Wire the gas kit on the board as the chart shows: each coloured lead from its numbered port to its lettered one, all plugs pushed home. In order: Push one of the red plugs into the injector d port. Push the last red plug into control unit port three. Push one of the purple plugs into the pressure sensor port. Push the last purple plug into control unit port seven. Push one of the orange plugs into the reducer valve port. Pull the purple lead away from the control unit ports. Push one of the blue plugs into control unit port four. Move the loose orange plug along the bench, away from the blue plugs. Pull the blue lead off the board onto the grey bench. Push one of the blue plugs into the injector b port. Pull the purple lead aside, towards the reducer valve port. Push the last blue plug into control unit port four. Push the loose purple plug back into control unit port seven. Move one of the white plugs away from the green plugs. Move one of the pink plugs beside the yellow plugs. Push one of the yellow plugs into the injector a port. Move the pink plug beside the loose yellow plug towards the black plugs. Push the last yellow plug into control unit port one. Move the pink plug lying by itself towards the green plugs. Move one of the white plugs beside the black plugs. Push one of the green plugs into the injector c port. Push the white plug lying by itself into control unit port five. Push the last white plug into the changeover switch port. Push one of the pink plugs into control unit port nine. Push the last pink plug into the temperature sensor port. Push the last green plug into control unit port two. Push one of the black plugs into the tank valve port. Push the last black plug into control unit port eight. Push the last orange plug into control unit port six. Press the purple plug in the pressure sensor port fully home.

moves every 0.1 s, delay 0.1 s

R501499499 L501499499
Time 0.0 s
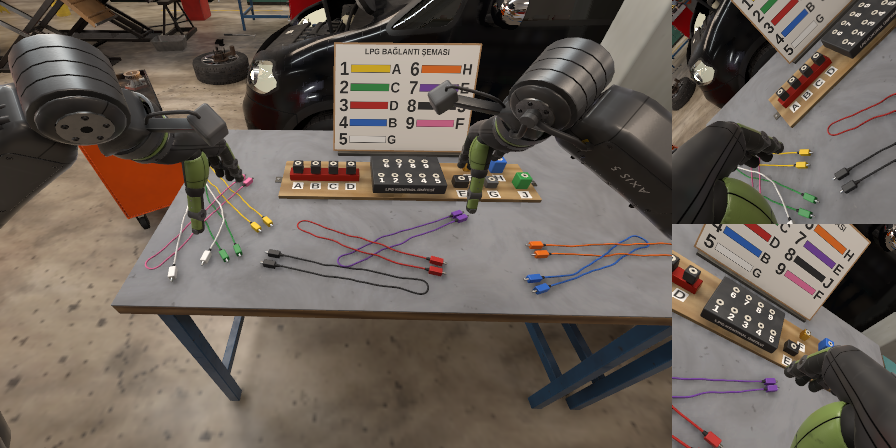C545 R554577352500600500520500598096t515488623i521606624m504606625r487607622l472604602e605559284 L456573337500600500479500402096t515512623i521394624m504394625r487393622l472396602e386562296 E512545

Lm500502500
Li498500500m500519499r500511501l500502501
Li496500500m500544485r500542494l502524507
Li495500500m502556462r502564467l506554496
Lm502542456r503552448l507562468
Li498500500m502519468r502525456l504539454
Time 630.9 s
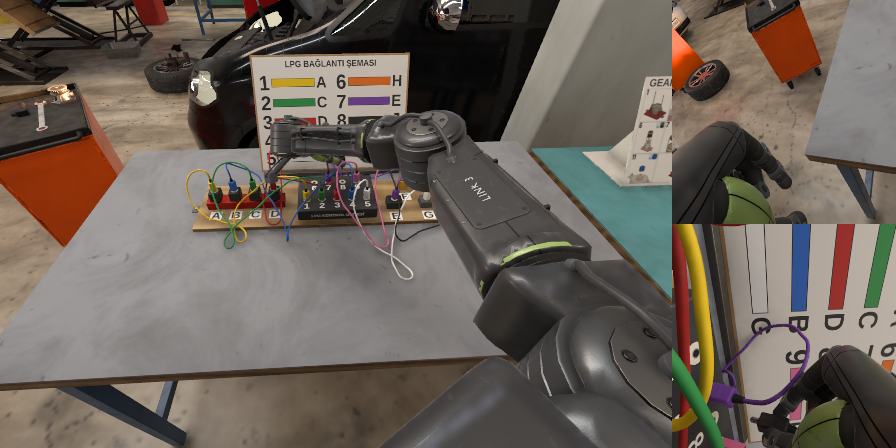C545 R502611420574564521472500596002t516534624i516557625m507545563r489543556l478542551e532556343 L372583261512599511568500427011t515472624i515434625m506457575r490460566l478461559e385550161 E467545

R501508494
R502509495
R503508495499500500500
R502505497
hold
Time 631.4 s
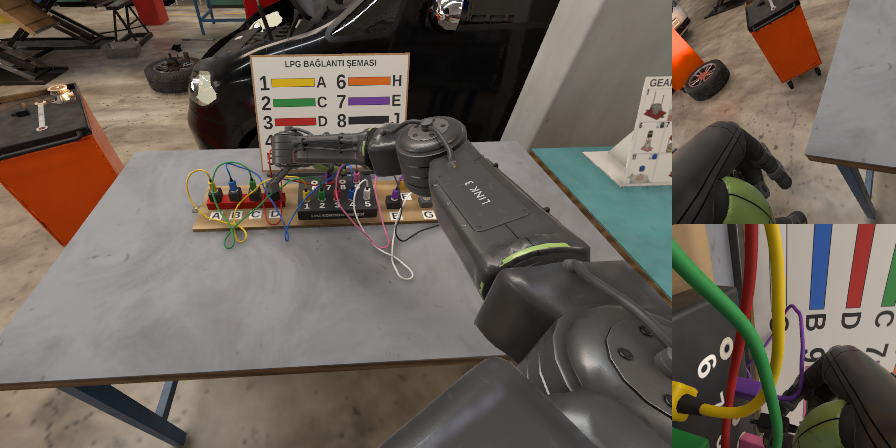C545 R503616417574564521472502596002t516534624i517557625m507545563r489543556l478542551e534558343 L372583261512599511568500427011t515472624i515434625m506457575r490460566l478461559e385550161 E467545

R501500499
hold
hold
R502500500500504500500
R502501501500507500500
R501501501500508500500
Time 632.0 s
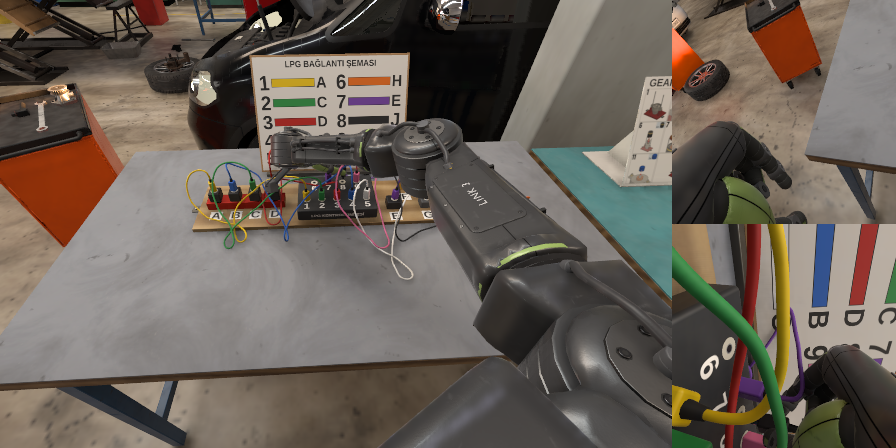C545 R503616417575564517476502597002t516534624i517557625m507545563r489543556l478542551e532559342 L372583261512599511568500427011t515472624i515434625m506457575r490460566l478461559e384550161 E467545

R501500500500507500500
R501500500500504500500
hold
hold
R502499499501500500500
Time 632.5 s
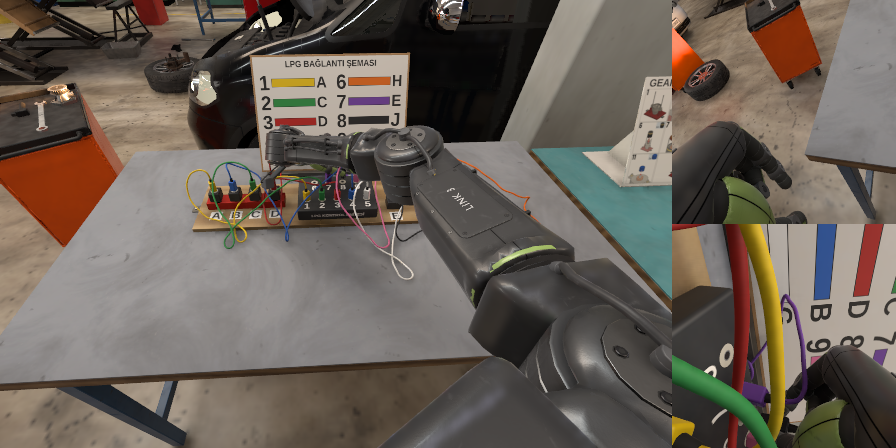C545 R503617417576564511484502599002t516534624i517557625m507545563r489543556l478542551e526561341 L372583261512599511568500427011t515472624i515434625m506457575r490460566l478461559e385550161 E467545

hold
hold
R501499500
hold
R501501499501500501500
R501504499504500502500
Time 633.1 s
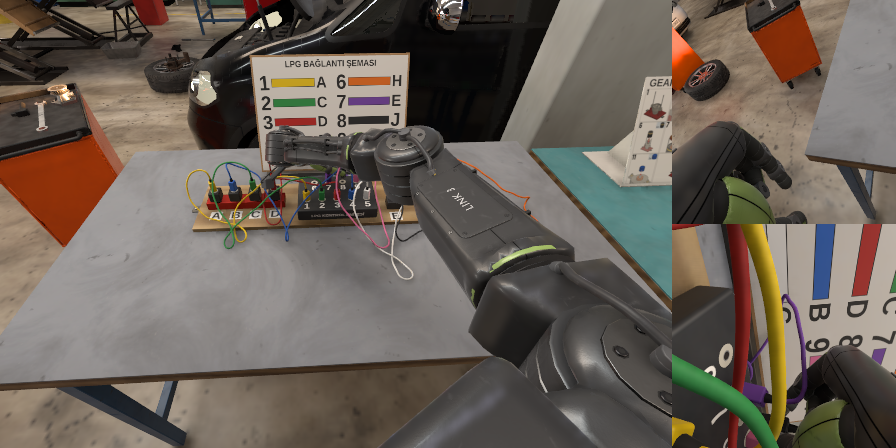C545 R503617417576564512484501599002t516534624i517557625m507545563r489543556l478542551e526561341 L372583261512599511568500427011t515472624i515434625m506457575r490460566l478461559e385550161 E467545

R501505500505500502500
hold
R501500499501500500500
hold
hold
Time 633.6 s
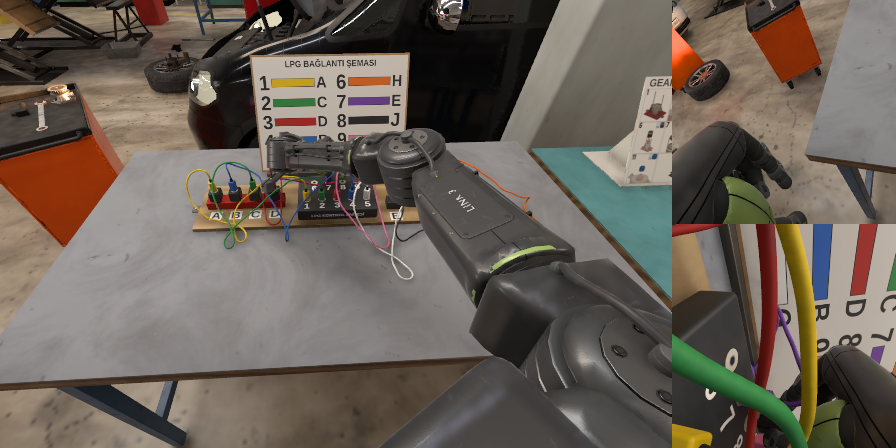C545 R502618417575565515484496599002t516534624i517557625m507545563r489543556l478542551e527562341 L372583261512599511568500427011t515472624i515434625m506457575r490460566l478461559e385550161 E467545

hold
hold
R503499500
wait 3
R501500499
R500501499
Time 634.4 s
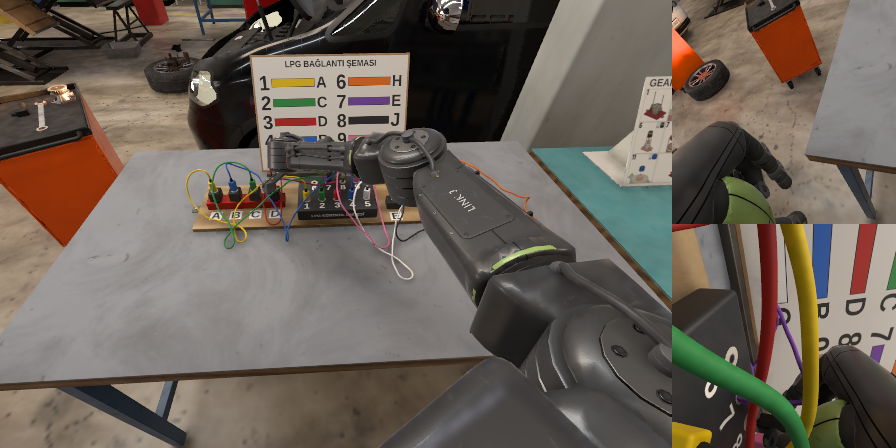C545 R503618417575565515484496599002t516534624i517557625m507545563r489543556l478542551e528562341 L372583261512599511568500427011t515472624i515434625m506457575r490460566l478461559e385550161 E467545

R500502499
R501503500
R502503500
Rt502516495i502483494
Rt503519493i503480492
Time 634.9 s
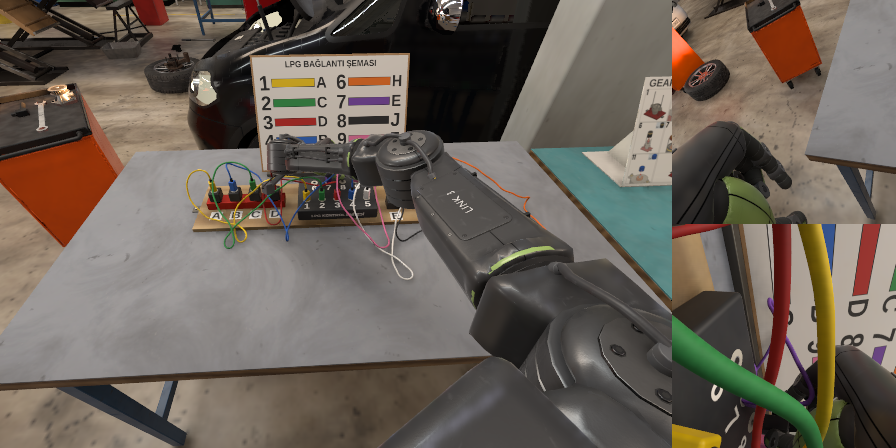C545 R502619418575564515484495599002t514534624i517557626m507545563r489543556l478542551e527562341 L372583261512599511568500427011t515472624i515434625m506457575r490460566l478461559e385550161 E467545

Rt503522492i503477490
Rt503525490i503474488
Rt503527489i500471486
Rt504529487i502469484
Rt505530487
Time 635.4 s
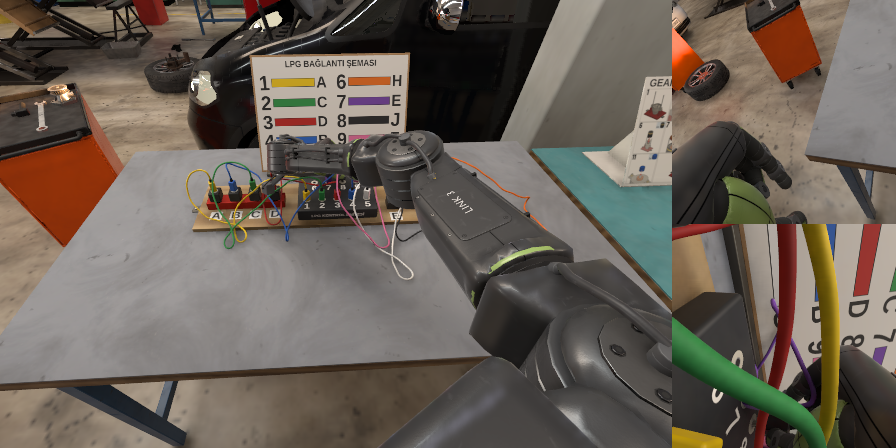C545 R502620418575565515484495599001t513535624i517558626m507545563r489543556l478542551e527563341 L372583261512599511568500427011t515472624i515434625m506457575r490460566l478461559e385550161 E467545

Ri506468484
hold
R502500499500499500500
R502500498500497500500
R502500499500496500500
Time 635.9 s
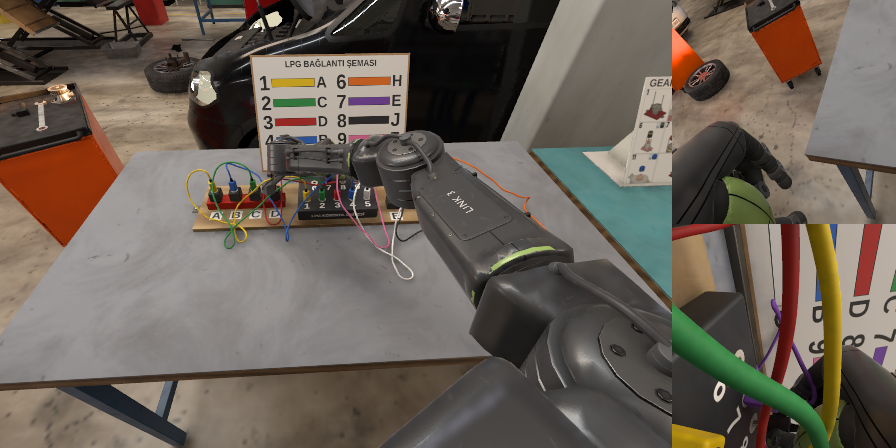C545 R502620417575565516483495599001t513535624i516557626m507545563r489543556l478542551e528562341 L372583261512599511568500427011t515472624i515434625m506457575r490460566l478461559e385550161 E467545

R502500499500496500500
hold
Rt506531486
hold
hold
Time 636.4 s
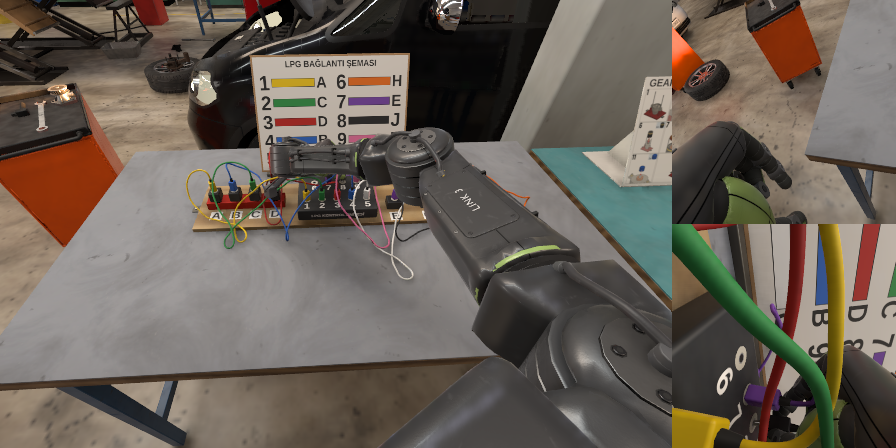C545 R502620417574564519479495598001t513535624i516557626m507545563r489543556l478542551e530562342 L372583261512599511568500427011t515472624i515434625m506457575r490460566l478461559e385550161 E467545

R502501498e499498500
R502503497e499499500
R502504496e500502500
R502505496e499501500
R503505497e499501500
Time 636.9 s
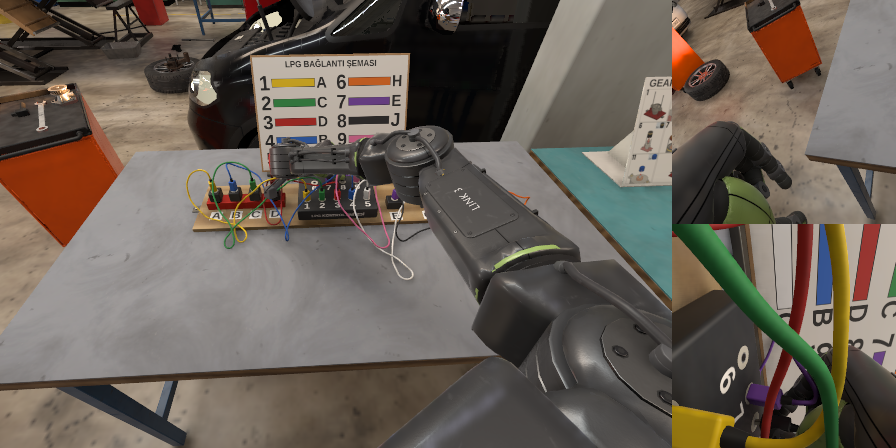C545 R502620417574564520479495598001t513536624i516558626m507545563r489543556l478542551e531561342 L372583261512599511568500427011t515472624i515434625m506457575r490460566l478461559e385550161 E467545

hold
hold
hold
hold
R502505497
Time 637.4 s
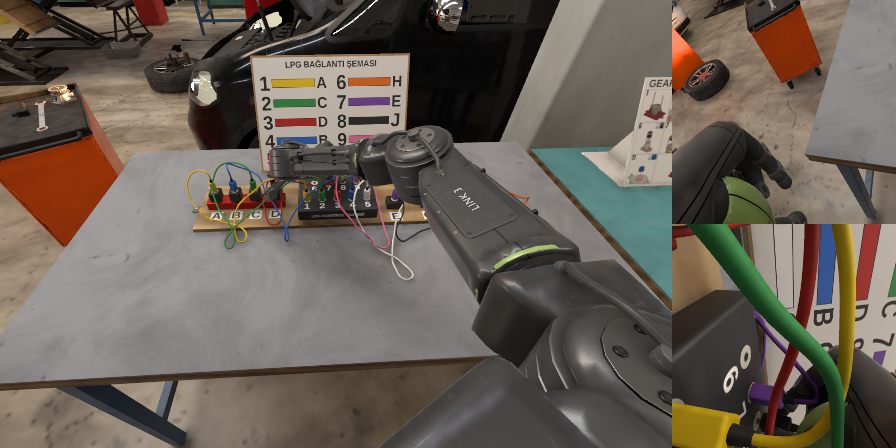C545 R502621417574564520479494598001t514536624i516558626m507545563r489543556l478542551e530561342 L373584261512599511568500427011t515472624i515434625m506457575r490460566l478461559e385550161 E467545

R502506497
R502507497
R503507497
R503507497
hold
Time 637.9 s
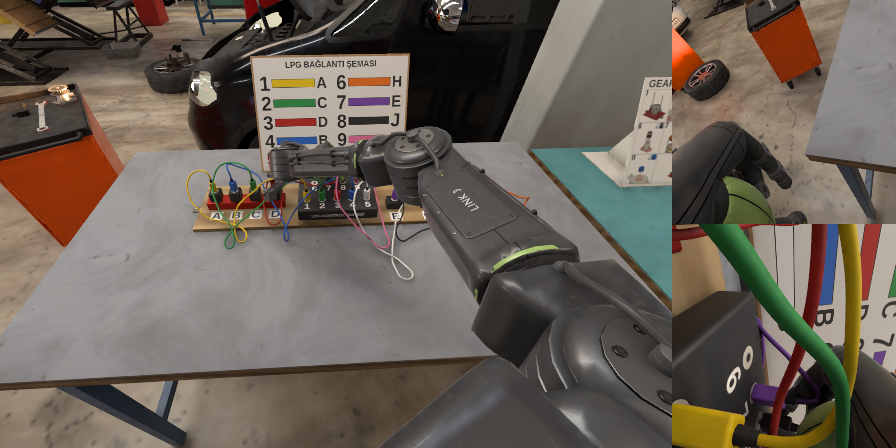C545 R502621417574564520479494597001t514536624i516558626m507545563r489543556l478542551e530562342 L373584261512599511568500427011t515472624i515434625m506457575r490460566l478461559e385550162 E467545

hold
R503507497
R502508497
R502509497
R502509497
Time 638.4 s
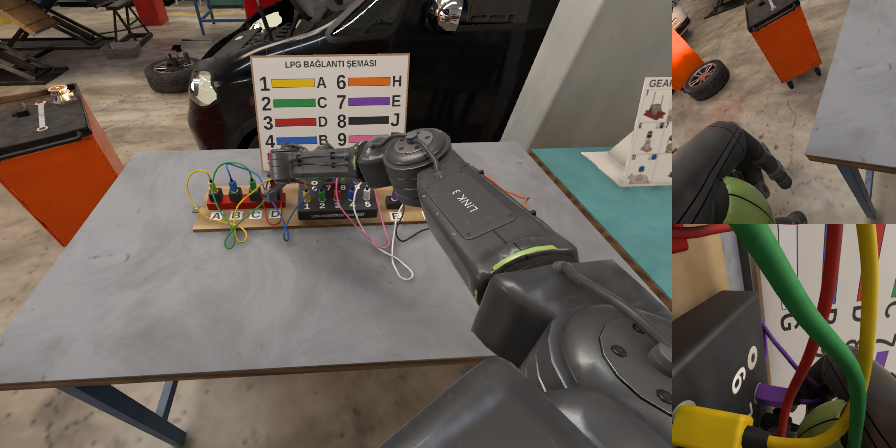C545 R502622417574564520479494598000t513536624i516558626m507545563r489543556l478542551e530562342 L372583261512599511568500427011t515472624i515434625m506457575r490460566l478461559e385550161 E467545

R502509497
hold
hold
R502505498
R502501500
R502499500
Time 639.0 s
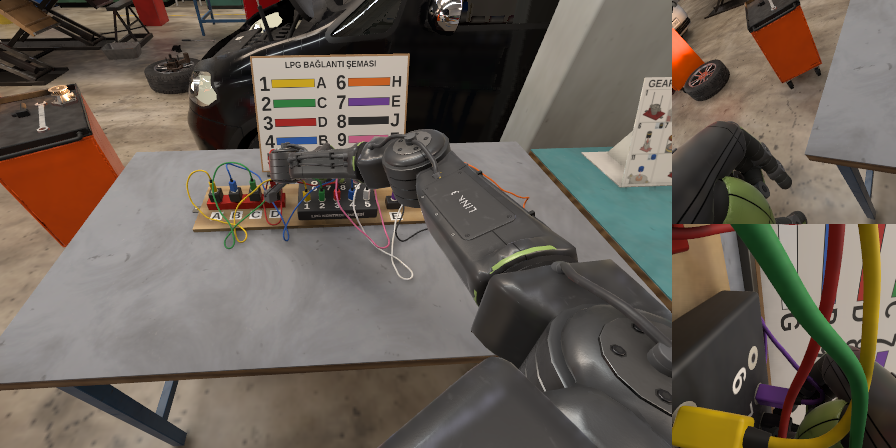C545 R502622417574564520479494598001t513536624i516558626m507545563r489543556l478542551e530562342 L372584261512599511568500427011t515472624i515434625m506457575r490460566l478461559e385550162 E467545

R502498499i507466483
hold
R501499499
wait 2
R502499500
R502500501t503522491i505475489m500500502r500499502l500499501
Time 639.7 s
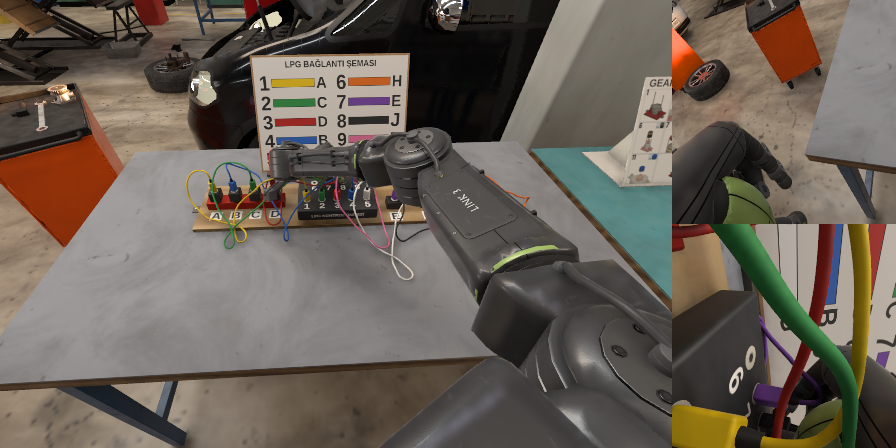C545 R502621417574564519479495598001t514536624i516558626m507545563r489543556l478542551e530562342 L372583261512599511568500427011t515472624i515434625m506457575r490460566l478461559e385550161 E467545

Rt501506497i501493496m500499504r501497506l501498505
Rt501494500i500506499m499499509r501498509l501497506
Rt500493500i499508499m499499505r500498507l501498507
R502499500t501493501i499509500m500500503r500500504
Rt500494500i499505500m500500502r500500502l500500502
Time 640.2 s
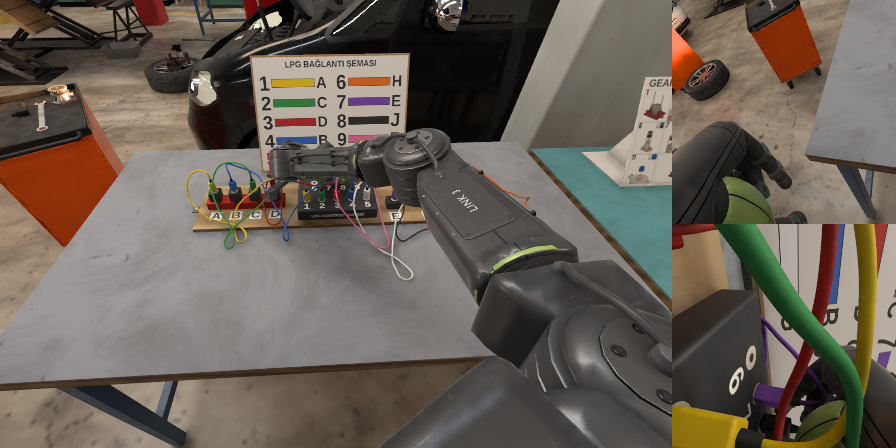C545 R502622417574564519479495598009t515530624i515563625m506544570r490540564l479539558e530562342 L372583261512599511568500427011t515472624i515434625m506457575r490460566l478461559e385550161 E467545

Rt501496500i500501500l500500501
Rm500500502
Rt501499500m500500502
R499498499t500500501m500500502
R495494498t500501500
R490489496t500502500m500500501
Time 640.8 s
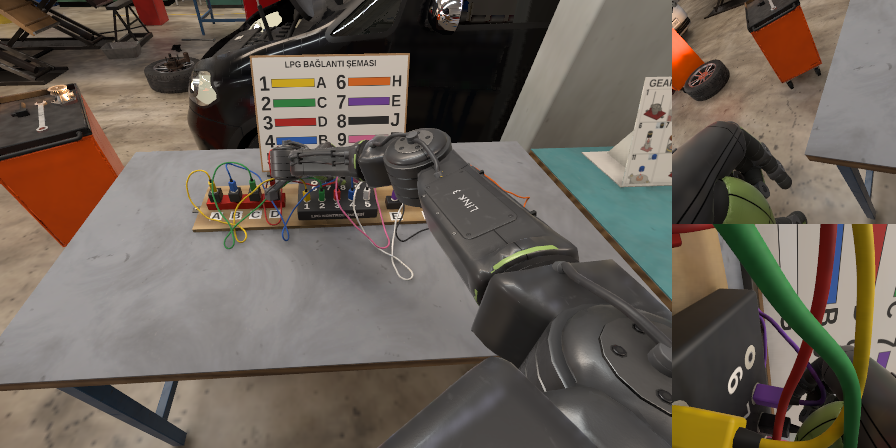C545 R502621417574564519479495598015t515525624i515566625m506544573r490541566l478539559e530562342 L372583261512599511568500427011t515472624i515434625m506457575r490460566l478461559e385550161 E467545

R485484495t500502500
R482480494
R480477494
R481475494
R482472495
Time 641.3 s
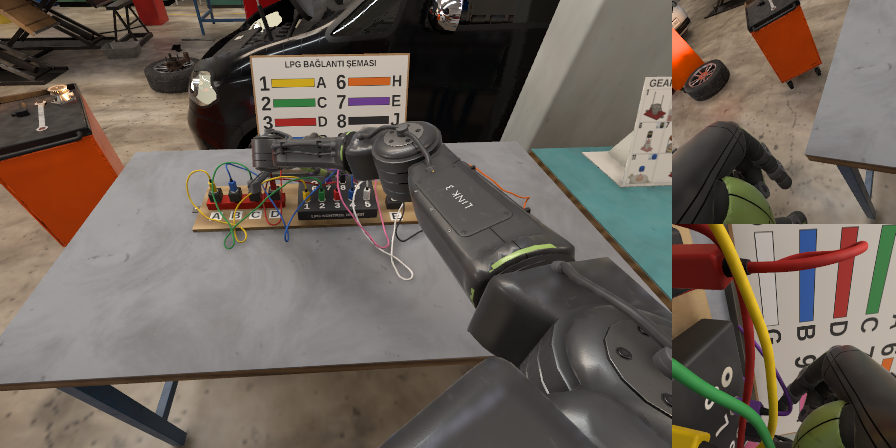C545 R494613415574564519479495598012t516527625i515566625m506544574r490541566l478539559e525559341 L372583261512599511568500427011t515472624i515434625m506457575r490460566l478461559e385550161 E467545

R486472495
R490472496
R494477498
R498488499
hold
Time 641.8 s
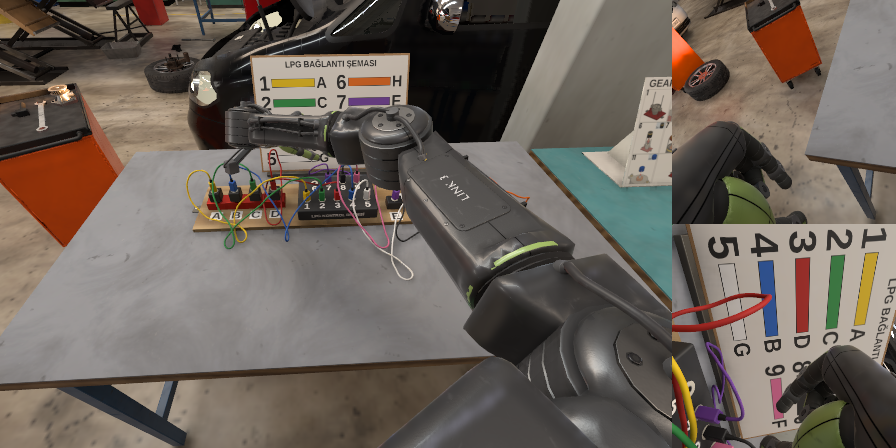C545 R486599413574565519479495598012t516527625i515566625m506544574r490541566l478539559e520552340 L373583261512599511568500427011t515472624i515434625m506457575r490460566l478461559e385550161 E467545

hold
hold
R502492500e499493500 Le500501501
R502484499
R505478497
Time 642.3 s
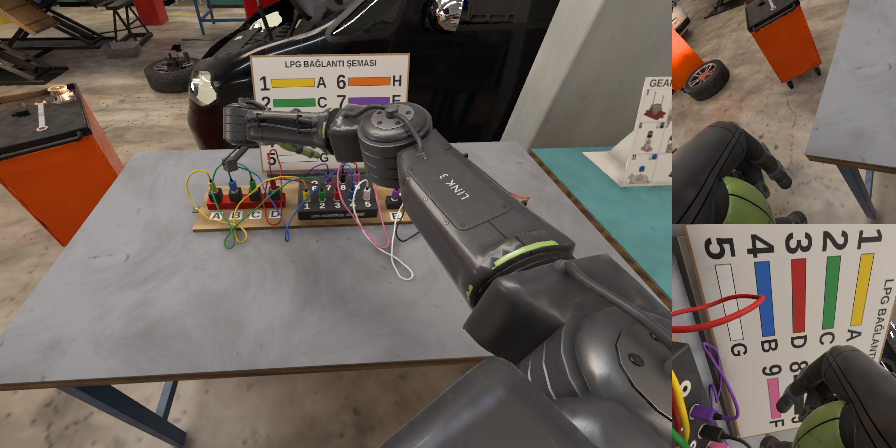C545 R486597413574564519479495598012t516527625i515566625m506544574r490541566l478539559e520551340 L373583261512599511568500427011t515472624i515434625m506457575r490460566l478461559e385550161 E467545

R510478495
R521486490499500503500
R533498483498501507500
R543505478497502511500
R548506476496502514500e566496501
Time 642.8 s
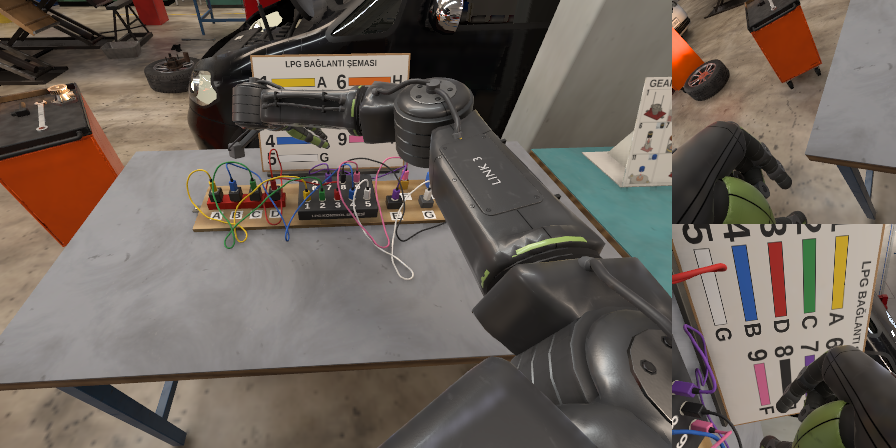C545 R494590408571568519479495598012t516527625i515566625m506544574r490541566l478539559e534545343 L373583261513599511568500427011t515472624i515434625m506457575r490460566l478461559e385550161 E467545

R549507475496502516500
R549508475496503516500
R549508475496503516500
R549508475496502516500
R549509475496502516500
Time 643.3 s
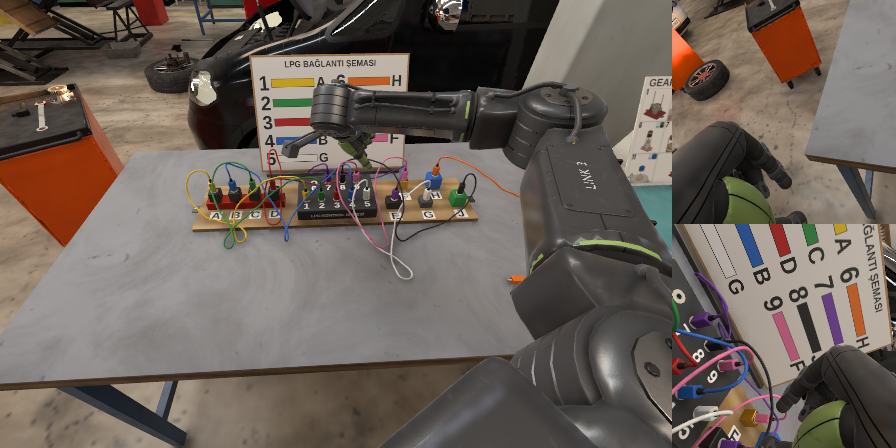C545 R518595395549586512484496599012t516527625i515566625m506544574r490541566l478539559e570546338 L372583261512599511568500427011t515472624i515434625m506457575r490460566l478461559e384550161 E467545

R549509475497502516500
R549508474497502516500
R549508474497502516500
R548508474497502516500
R548508475497502516500
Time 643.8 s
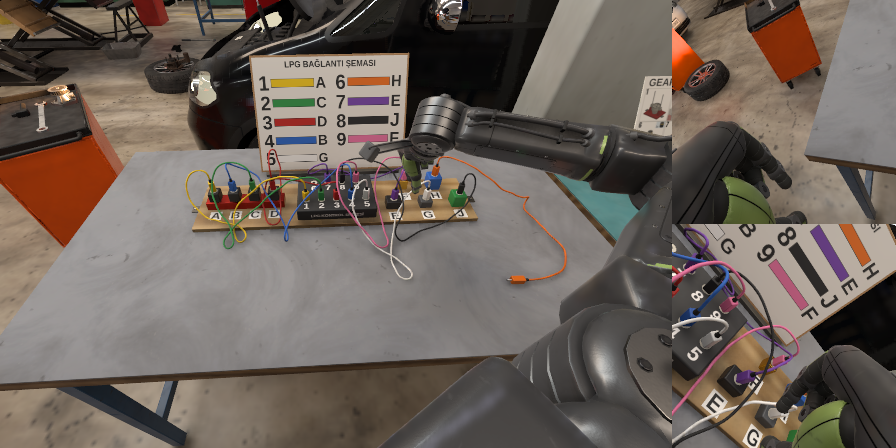C545 R543600381522597505488497599012t516527625i515566625m506544574r490541566l478539559e603551316 L372583261512599511568500427011t515472624i515434625m506457575r490460566l478461559e384550162 E467545

R548509475497501515500e533510436
R549509475497501516500e526513435
R548509475498502516500e520511434
R548510475498502516500e513508437
R548510475498502516500e506510444
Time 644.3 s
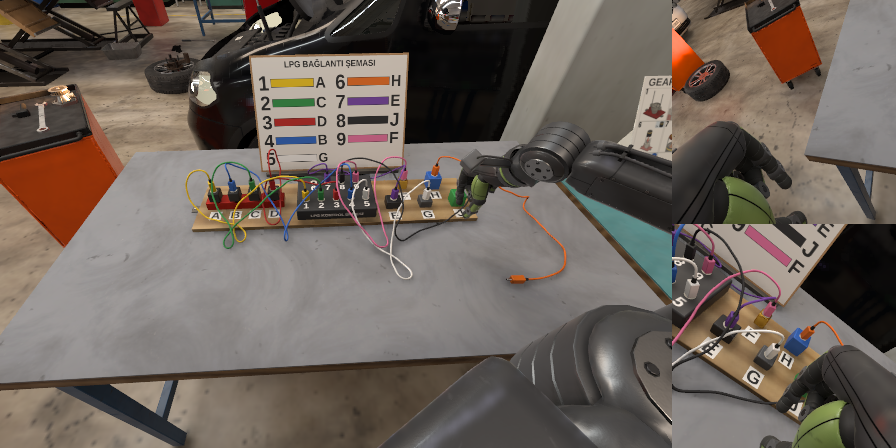C545 R568605367492600501491498600012t516527625i515566625m506544574r490541566l478539559e620556281 L372583261512599511568500427011t515472624i515434625m506457575r490460566l478461559e384550162 E467545

R548509476498502516500e502512448
R548510475499501516500e497517457
R548511475499501516500e494523464
R547511476498501515500e493524473
R544511477499501515500e492526482
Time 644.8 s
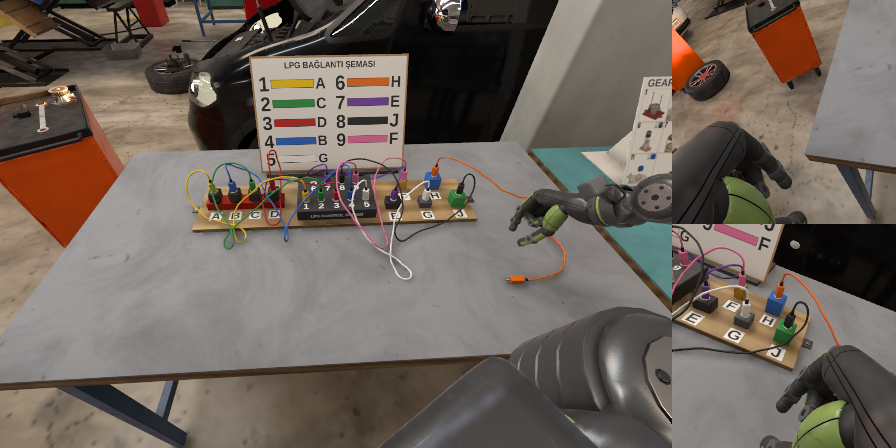C545 R593611354462593499495499600012t516527625i515566625m506544574r490541566l478539559e620565255 L372583261512599511568500427011t515472624i515434625m506457575r490460566l478461559e384550162 E467545

R535512481499501516500
R525516486499501516500
R512523493499501512500
R501527499499501508500
R497522501500500504500
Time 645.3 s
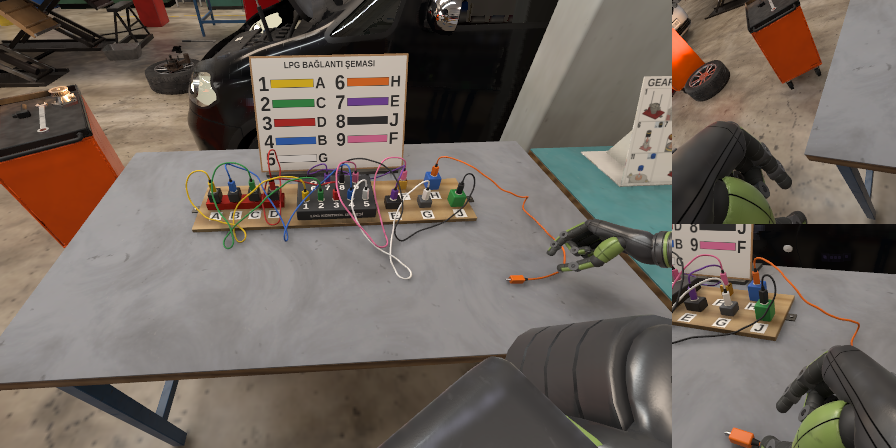C545 R609620344438578499498499600012t516527625i515566625m506544574r490541566l478539559e616578251 L372583261512599511568500427011t515472624i515434625m506457575r490460566l478461559e383550162 E467545

R497515500500500501500
R498507500
hold
hold
hold
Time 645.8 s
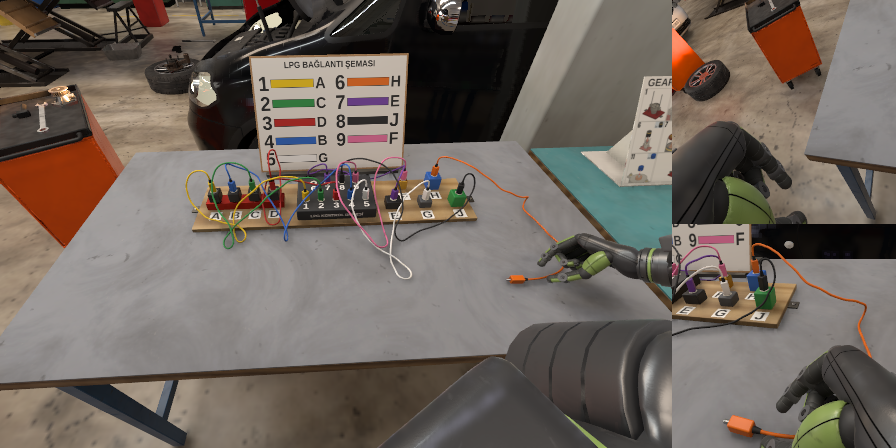C545 R608627344435576499498500600012t516527625i515566625m506544574r490541566l478539559e615582252 L372583261512599511568500427011t515472624i515434625m506457575r490460566l478461559e384550162 E467545

hold
R499500501
R498500502
R497499502
R498499501
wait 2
R492503500
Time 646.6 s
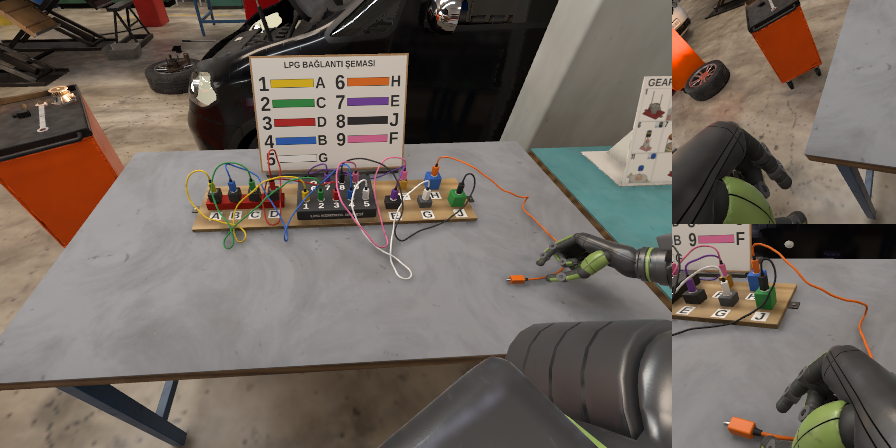C545 R608627345435576499498500600012t516527625i515566625m506544574r490541566l478539559e615582252 L372583261512599511568500427011t515472624i515434625m506457575r490460566l478461559e384550162 E467545

R486506500500500499500
R484507501
R484508501e500498496
R486509500500501499500e502494497
R490508500e502495498
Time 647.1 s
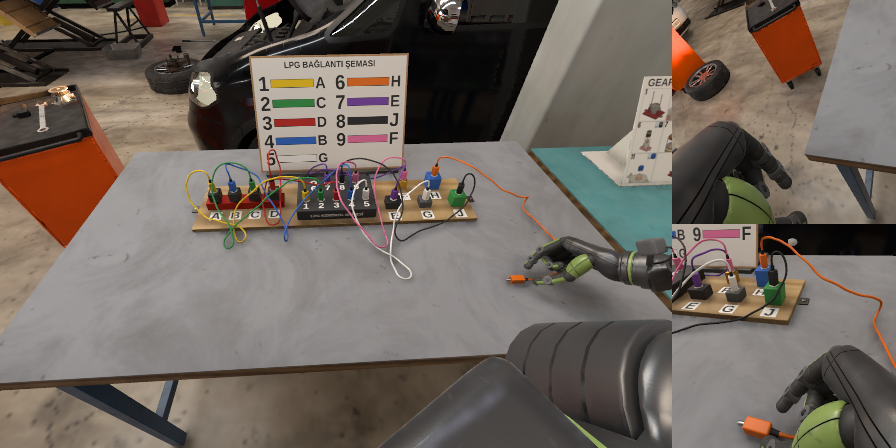C545 R602630345435576499498500600012t516527625i515566625m506544574r490541566l478539559e614582251 L372583261512599511568500427011t515472624i515434625m506457575r490460566l478461559e384550162 E467545

R492508501500500500500
R493507501
R495505501
R497503500
R498501500
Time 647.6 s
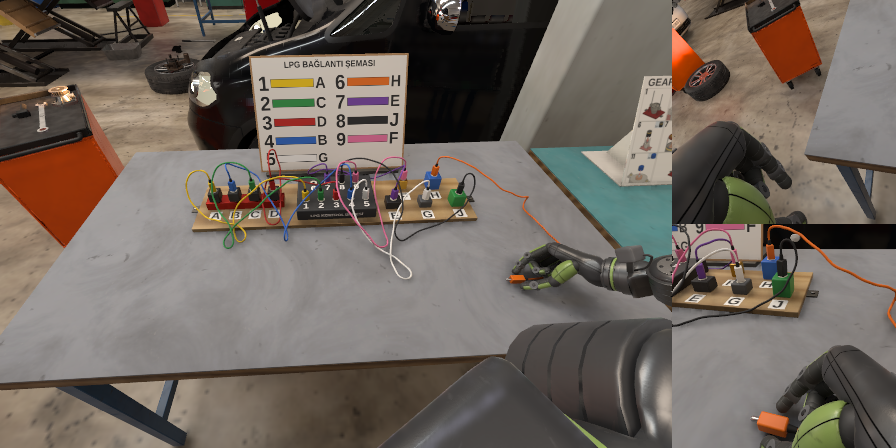C545 R598634344436577499498500600012t516527625i515566625m506544574r490541566l478539559e614582250 L372583261512599511568500427011t515472624i515434625m506457575r490460566l478461559e384550162 E467545

Rt499505500i500496500
hold
Rt499505500i500496500
Rt499506499i500496500
Rt499507499i500496500
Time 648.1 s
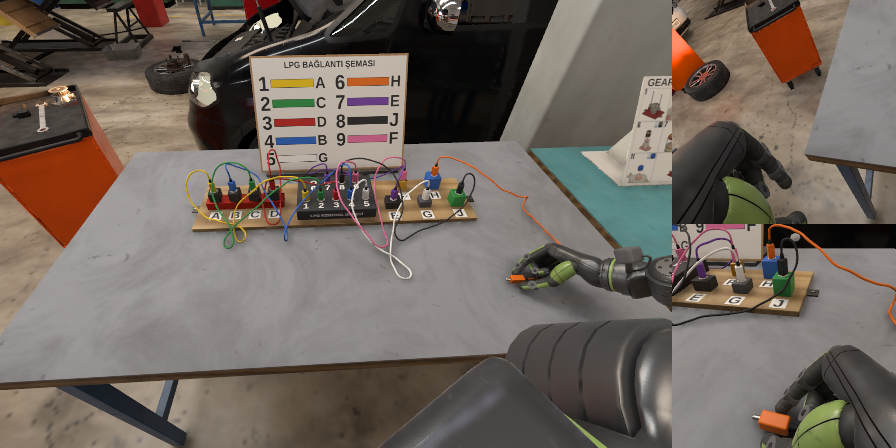C545 R598634344436577499498500600008t516530625i515562625m506544574r490541566l478539559e615582250 L372583261512599511568500427011t515472624i515434625m506457575r490460566l478461559e384550162 E467545

Ri501495500
Rt499506500i501495500
Rt499507498i501494498
Rt501519493i503483493m500500497r500500498l501501498
Rt502529487i505474487r500500497
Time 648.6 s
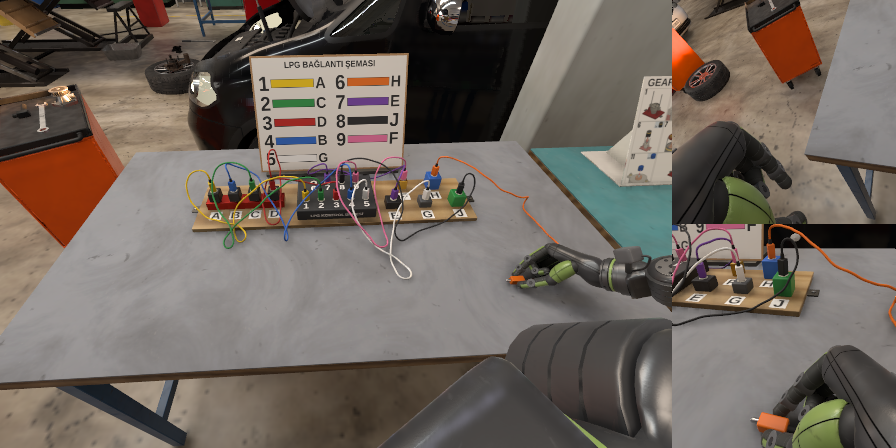C545 R597634344436577499498500600003t516533625i516559626m506544574r490541566l478539559e615582250 L372583261512599511568500427011t515472624i515434625m506457575r490460566l478461559e384550162 E467545

Rt502531485i505473486m500500497l501501497
Rt502531486i505472486m500500497r500500497
Rt502528488i505474488m500500497r500500497l500500498
Rt500519493i503482493m500500497l500500498
Rt500516495i502486495m500500497r500500497l500500498
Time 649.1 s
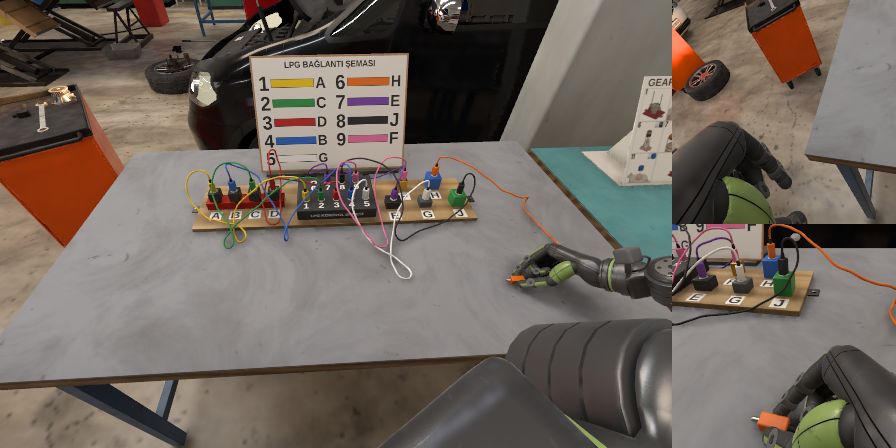C545 R597634344436577499498500600001t517535624i516558625m507544569r490541561l479540556e614582250 L372583261512599511568500427011t515472624i515434625m506457575r490460566l478461559e384550162 E467545

Rt500517494i503484494m500500497l500501498
R500499502500497499500t501521492i504480492m500500497r500501497l500501498
R500497503500493499500t501524491i504477490m500500497l500501498
R500495504500489499500t500516495i501484494m500500497r499501498l500501498
R499493504500487498500t502514495i498486494m500501498r499501498
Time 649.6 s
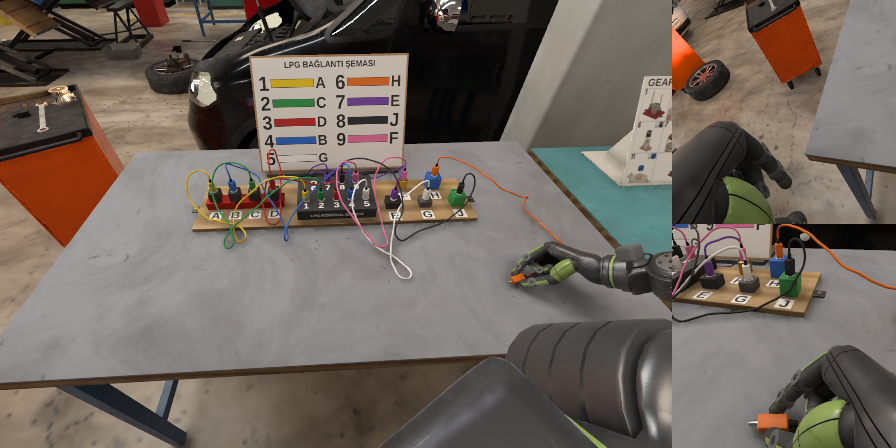C545 R598634345437577495491500600000t514536624i520558626m507544564r491541558l479541552e615582252 L372583261512599511568500427011t515472624i515434625m506457575r490460566l478461559e384550162 E467545

R499492504500485497500t505514495l500501499
R499492505500483497500r500501499
R499491505501483498500
R499492505501483498500
R499492504501482497500
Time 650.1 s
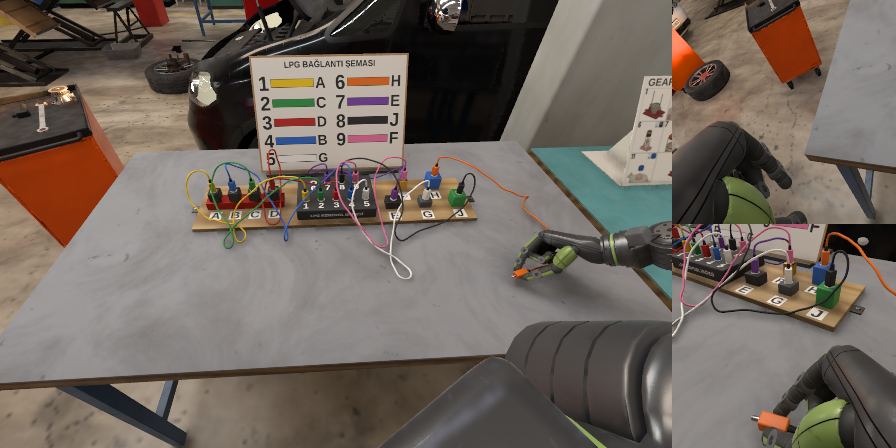C545 R598630346444580478463499593002t517534624i516558625m507545563r490542556l478542551e617579264 L372583261512599511568500427011t515472624i515434625m506457575r490460566l478461559e384550162 E467545

R499491504501482497500
R499491505501483498500
R499492504501483498500
R499492504501483498500
R499491504501483498500
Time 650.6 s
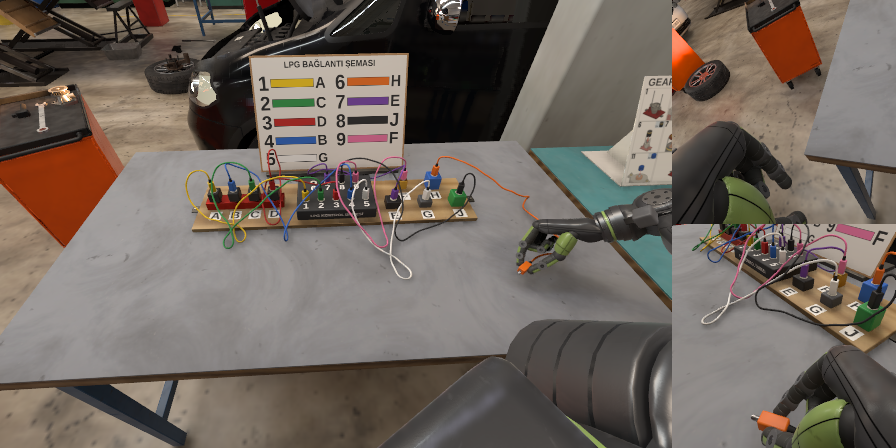C545 R598626347458583463434500575002t517534624i516558625m507545563r490542556l478542551e617575278 L372583261512599511568500427011t515472624i515434625m506457575r490460566l478461559e384550162 E467545

R498491504501483498500t500515495i502486495r500501500
R498491503502483498500
R498491503502482498500
R499492503502482498500
R499492503502483499500
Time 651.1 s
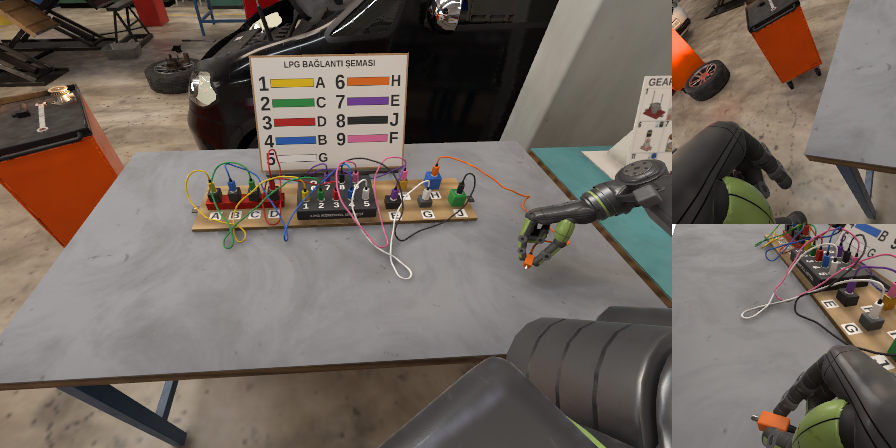C545 R599622349474585455413500550002t517535624i516558625m507545563r490543556l478542551e615569290 L372583261512599511568500427011t515472624i515434625m506457575r490460566l478461559e384550162 E467545

R499491503502483499500
R498491503502482499500e493482522
R498491503502483499500e493479521
R498489504503485499500e493483514
R498485507505488499500e496487510
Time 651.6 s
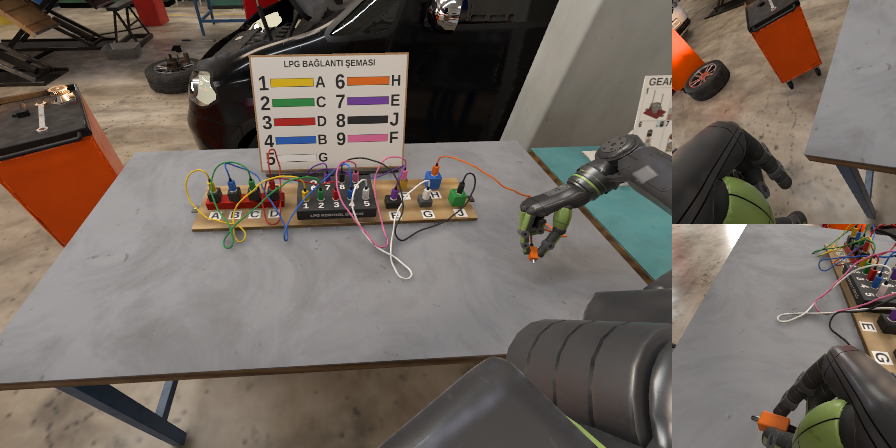C545 R599617350491587452402500520002t517535624i516558625m507545563r490543556l478542551e612560302 L372583261512599511568500427011t515472624i515434625m506457575r490460566l478461559e384550162 E467545

R499479512508493498500e499491504
R499477514509498498500t501516495i503484494e501496499
R498482510t500514495i502486495
R499493503502500500500
hold
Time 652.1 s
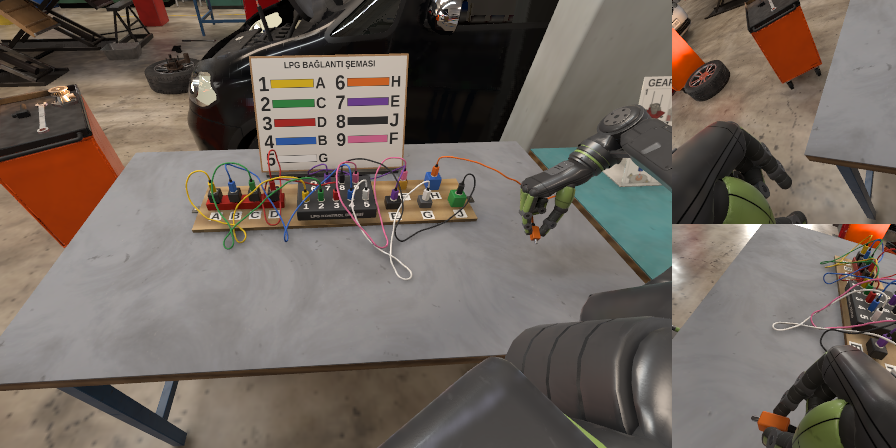C545 R599609356496593462401501511002t517535624i516558625m507545563r490543556l478542551e611557304 L372583261512599511568500427011t515472624i515434625m506457575r490460566l478461559e384550162 E467545

hold
hold
hold
R499499499
hold
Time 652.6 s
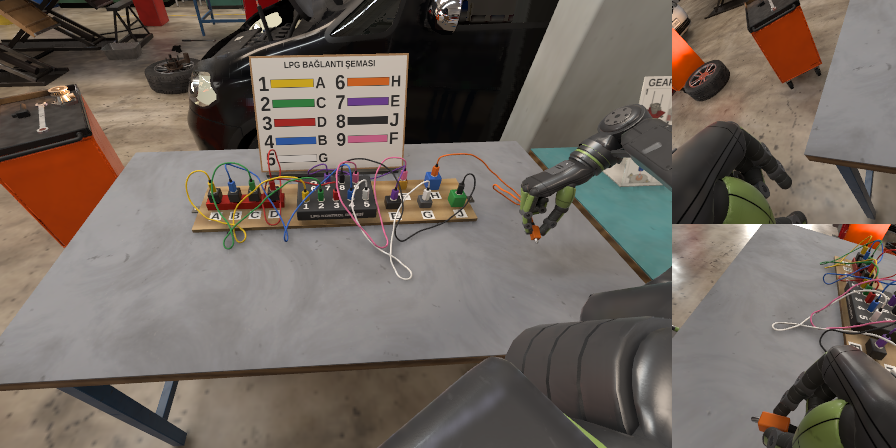C545 R599609356496593463401500511002t516535624i516558625m507545563r490543556l478542551e611557304 L372583261512599511568500427011t515472624i515434625m506457575r490460566l478461559e384550162 E467545

R499499499
hold
hold
hold
R499483510506503499500
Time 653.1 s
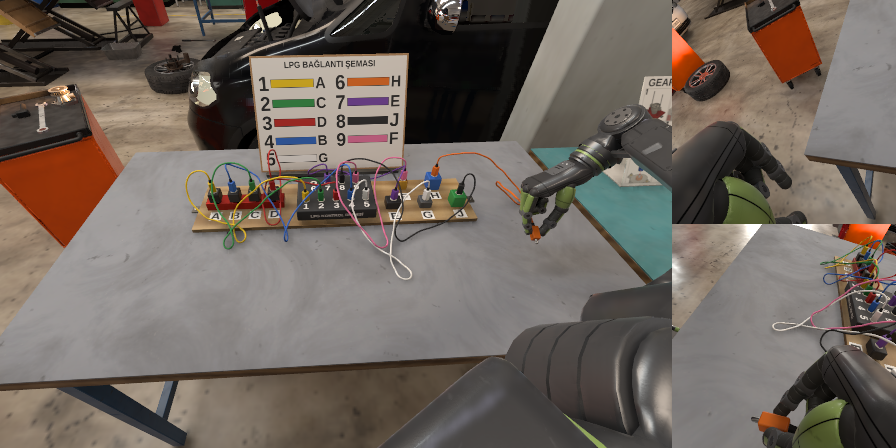C545 R599609356496593463401500511002t516535624i516558625m507545563r490543556l478542551e611557304 L372583261512599511568500427011t515472624i515434625m506457575r490460566l478461559e384550162 E467545

R498468521512507498500
R497462525515508497500t502516495i503484494
R497462526515508497500t501514496i502486495
R495464527515509497500
R492466529515509496500
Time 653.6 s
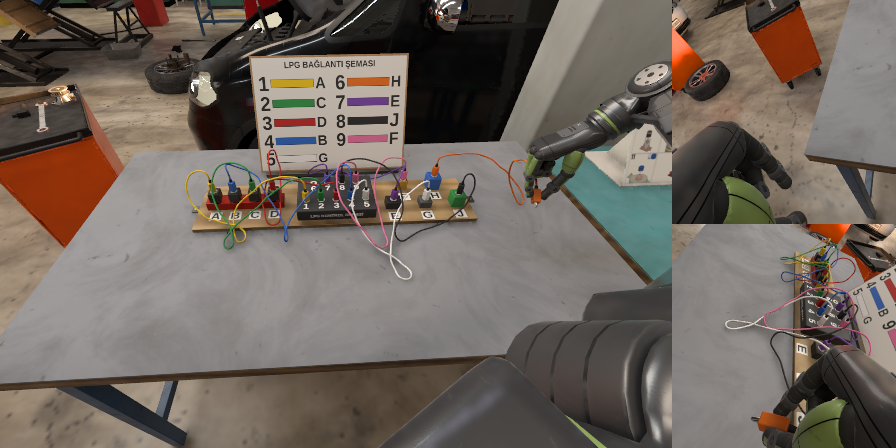C545 R598593369497599486403500524002t516535624i516558625m507545563r490543556l478542551e612557302 L372583261512599511568500427011t515472624i515434625m506457575r490460566l478461559e384550162 E467545

R488469531514509495500t501517494i503483493
R485472533514509495500t501514495i502486495
R483475534514509494500t502516495i503484494
R480477535514509494500t502519493i504481492
R478479535514509494500t502522492i504478491
